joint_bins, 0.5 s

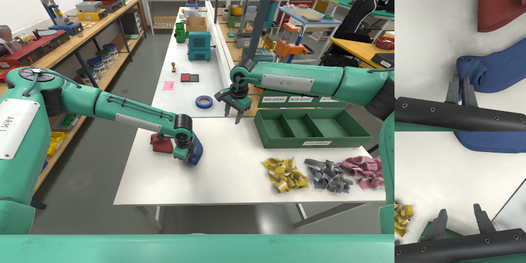R joints 96 34 -101 95 -86 82 -70, 618 -155 176, 0 0 -100, 77 64 0, 50. L joints 93 22 -117 110 82 -64 -22, 490 48 51, 3 -1 -100, 93 -36 3, 6. Torso joints 698. Base. Head 0 49. Camera 135 -1 637, 66 0 -75, 0 -100 0

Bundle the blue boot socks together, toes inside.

128 128 128 128 128 128 128 117 133 128 137 115 148 117 143 15 128 128 128 128 128 128
